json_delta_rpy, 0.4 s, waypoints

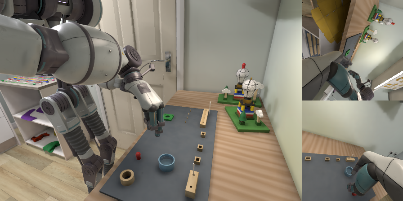R 502 -253 113, 3 -3 -100, 68 -73 4, 16, tips 22 32 153, 23 83 155, 9 55 93. L 319 127 146, 30 -72 62, -69 29 66, 119, tips 21 14 152, 30 -130 154, 6 -130 154. Base. Camera 632 -689 415, -26 88 -40, 96 25 -7

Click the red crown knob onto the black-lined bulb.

{"right": {"position": {"x": -49.6, "y": -41.1, "z": -30.3}, "rotation": {"roll": -0.5, "pitch": -0.2, "yaw": 0.0}, "thumb": {"thumb_x": 0.1, "thumb_y": -0.4, "thumb_z": 0.1}, "index": {"index_x": 0.1, "index_y": 0.0, "index_z": 0.0}, "middle": {"middle_x": 0.0, "middle_y": 0.1, "middle_z": 0.0}}, "left": {"position": {"x": 0.1, "y": -0.2, "z": 0.3}, "rotation": {"roll": 0.0, "pitch": -0.1, "yaw": 0.0}, "thumb": {"thumb_x": 0.0, "thumb_y": -0.2, "thumb_z": 0.1}}, "base": {"forward": -0.1, "left": -0.1, "turn_left": 0.0}}
